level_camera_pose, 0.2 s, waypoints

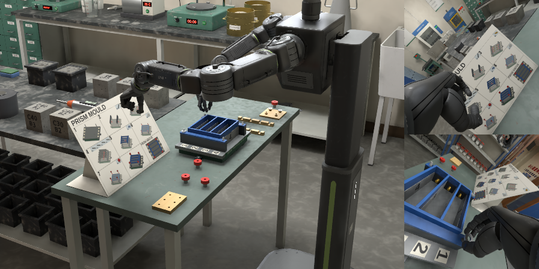R 13 893 2256, 1 100 0, -69 1 -73, 12, tips 12 26 104, 20 48 105, 5 52 105, -8 34 48, -18 34 43. L -241 735 1826, 0 100 1, 72 0 -69, 11, tips 14 -23 91, 14 -56 92, 6 -37 62, -8 -34 56, -18 -33 50. Base. Camera 1815, 0 41 91, 100 1 0
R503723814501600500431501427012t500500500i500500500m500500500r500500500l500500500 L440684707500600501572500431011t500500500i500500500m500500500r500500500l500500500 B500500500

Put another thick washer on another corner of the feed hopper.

R501725813500600500431500427000t501509497i499496499m501496499r500500501
